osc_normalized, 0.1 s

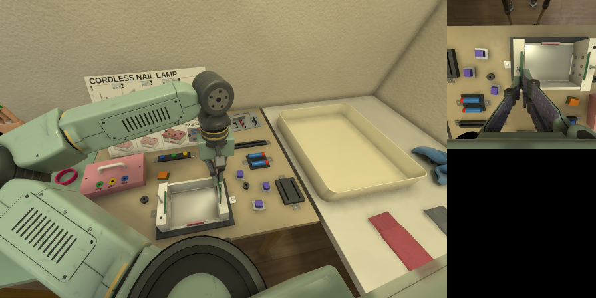R 491 -93 125, -14 3 -99, 15 99 1, 3. Base. Camera 230 -24 546, 63 -21 -75, -31 -95 0

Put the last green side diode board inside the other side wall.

[-0.002, 0.000, -0.002, 0.008, -0.023, -0.001, 1.00, 0.000, 0.000, 0.000]
